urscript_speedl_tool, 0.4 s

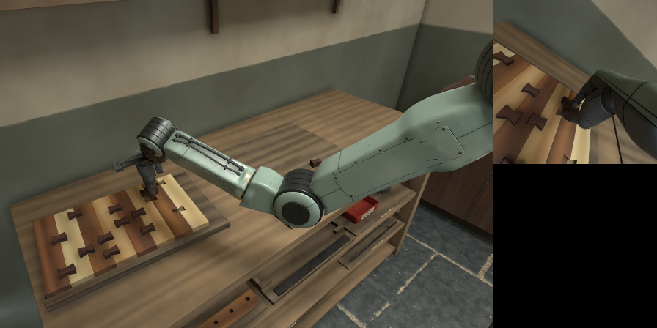R -282 567 725, -2 100 4, -50 -5 86, 1, tips 19 41 149, 21 69 151, 8 54 78, -13 51 70. Base. Camera 649, 0 56 83, 100 0 0

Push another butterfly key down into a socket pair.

speedl(in_tool([0.015, 0.002, 0.018, 0.00, 0.00, 0.00]), a=5)
rq_move(255)
set_thumb([0.000, 0.000, 0.000])
set_index([0.000, 0.000, 0.000])
set_middle([0.000, 0.000, 0.000])
set_ring([0.000, 0.000, 0.000])
set_base([0.000, 0.000, 0.000])
